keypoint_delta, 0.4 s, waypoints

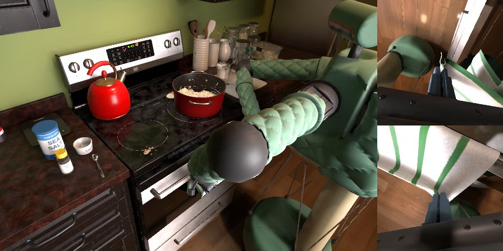R 274 886 875, -34 94 5, 13 0 99, 2. L 101 887 711, 22 95 20, -68 0 74, 2. Camera 1628, 1 59 81, 100 -2 0

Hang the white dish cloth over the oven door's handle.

R499505503500501494501501503 L500504502500501495494501502
